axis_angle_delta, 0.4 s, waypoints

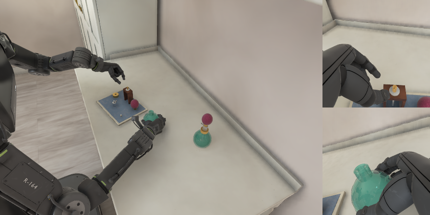R 563 -51 802, 9 88 -47, 100 -9 2, 65, tips 13 2 105, 19 77 105, 4 81 105, -11 77 102, -23 77 91. L 507 169 894, 36 -46 -81, -78 -62 0, 13, tips 12 -21 105, 13 -57 105, 5 -36 62, -8 -34 55, -18 -33 50. Base. Camera 302 -633 1446, 35 66 -67, 89 -45 2

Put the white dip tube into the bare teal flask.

right position: 0.0 0.0 -0.2; rotation: -0.44 0.88 -0.18 0.4; gripper: 4.9; thumb: 0.0 4.5 -1.0; index: -0.3 -2.6 -0.2; middle: -0.1 -1.5 -0.1; ring: 0.3 -0.9 0.0; little: 0.0 0.0 0.0
left position: 1.3 -1.2 -2.3; rotation: -0.09 0.68 -0.73 0.1; gripper: 1.3; thumb: 0.0 0.0 0.0; index: 0.0 0.0 0.0; middle: 0.0 -0.1 0.0; ring: 0.0 0.0 0.0; little: 0.0 0.0 0.0
base: 0.0 0.0 0.0
